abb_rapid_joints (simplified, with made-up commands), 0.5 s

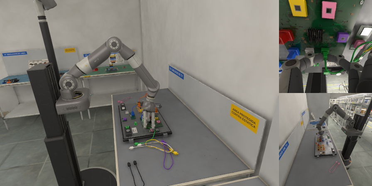R joints 0 50 -9 98 -13 58 67, 540 -83 63, -30 -6 -95, -2 -100 6, 6, tips 0 -17 158, 30 126 156, 0 12 160, -30 126 156. Torso joints 883. Base. Camera 302 -1188 739, 18 92 -36, 98 -21 -6
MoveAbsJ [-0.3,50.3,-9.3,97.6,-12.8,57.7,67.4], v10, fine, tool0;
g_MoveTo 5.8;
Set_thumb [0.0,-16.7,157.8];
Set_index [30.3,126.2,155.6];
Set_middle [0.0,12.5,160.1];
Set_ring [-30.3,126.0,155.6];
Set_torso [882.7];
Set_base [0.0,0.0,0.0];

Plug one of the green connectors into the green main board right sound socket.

MoveAbsJ [-0.4,50.2,-9.3,97.7,-12.8,57.6,67.5], v10, fine, tool0;
g_MoveTo 26.6;
Set_thumb [0.0,-26.7,157.7];
Set_index [30.3,125.9,156.0];
Set_middle [0.0,24.3,159.7];
Set_ring [-30.3,125.4,156.4];
